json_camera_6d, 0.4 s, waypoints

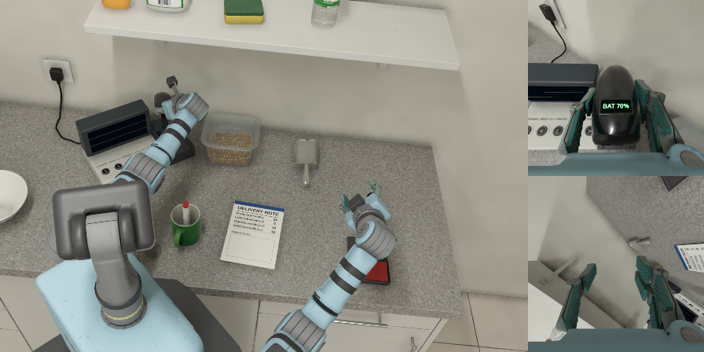R 229 43 1255, 4 -36 93, -73 63 28, 64. L -288 -207 1567, -46 -13 88, 84 -39 38, 58. Camera 1228, 7 -66 -75
{"right": {"position": [0.229, 0.043, 1.255], "rotation": [0.684, 0.691, 0.235, -0.729, 0.627, 0.277], "gripper": 0.064}, "left": {"position": [-0.288, -0.207, 1.567], "rotation": [-0.291, -0.911, -0.292, 0.837, -0.390, 0.385], "gripper": 0.058}}

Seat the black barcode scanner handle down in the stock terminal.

{"right": {"position": [0.230, 0.043, 1.255], "rotation": [0.684, 0.689, 0.241, -0.729, 0.627, 0.275], "gripper": 0.064}, "left": {"position": [-0.281, -0.201, 1.570], "rotation": [-0.256, -0.917, -0.307, 0.837, -0.369, 0.404], "gripper": 0.030}}
